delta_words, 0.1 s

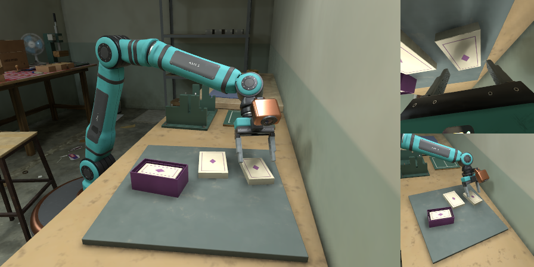R 166 350 676, 4 81 -59, 100 0 7, 86. Camera 421, 0 37 93, 100 0 0

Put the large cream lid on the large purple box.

R down 17
